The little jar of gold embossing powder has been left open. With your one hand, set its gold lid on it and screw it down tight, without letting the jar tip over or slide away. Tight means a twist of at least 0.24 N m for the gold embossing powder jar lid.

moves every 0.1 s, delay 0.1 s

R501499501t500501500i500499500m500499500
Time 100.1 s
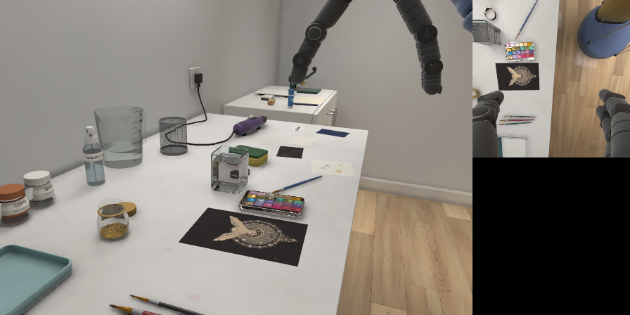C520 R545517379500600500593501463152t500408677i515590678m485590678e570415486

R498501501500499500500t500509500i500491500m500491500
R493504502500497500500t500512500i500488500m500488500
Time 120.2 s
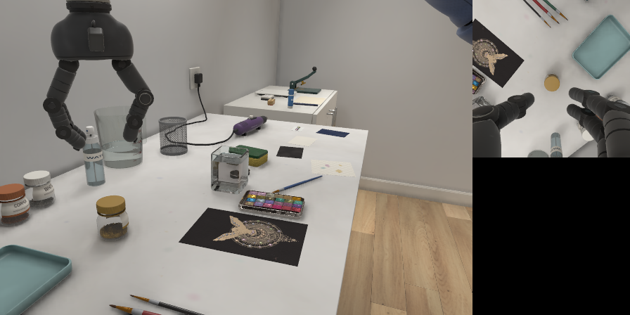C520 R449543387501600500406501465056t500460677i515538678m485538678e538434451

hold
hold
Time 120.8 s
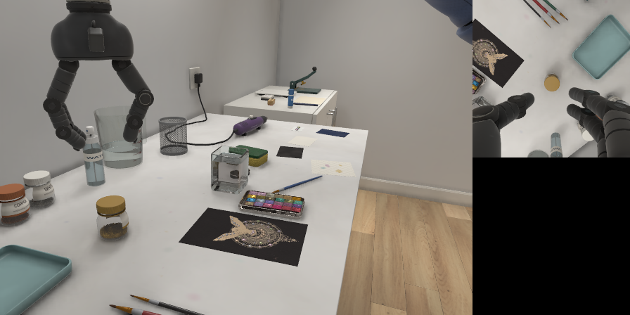C520 R449543387501600500406501465056t500460677i515538678m485538678e538434451

done
